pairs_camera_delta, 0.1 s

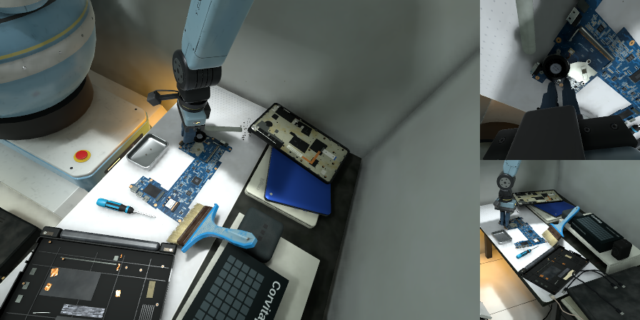R -147 -69 703, -25 55 79, 34 82 -46, 13. Camera 595, 17 -54 -82

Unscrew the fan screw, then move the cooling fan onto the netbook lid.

position x=+0 y=+2 z=+2 rotation rx=+0.0 ry=+0.1 rz=+0.0
